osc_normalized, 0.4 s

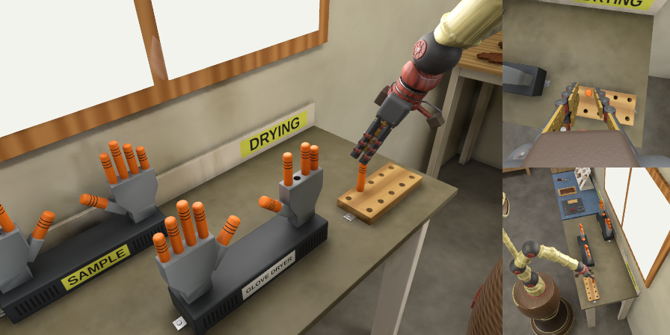R 530 -50 157, 40 6 -92, 13 -99 -1, 32. Base. Camera 162 642 651, 62 -53 -57, -69 -72 -8

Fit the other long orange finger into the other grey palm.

[-0.004, -0.020, -0.148, 0.000, 0.000, 0.000, 0.51, 0.000, 0.000, 0.000]
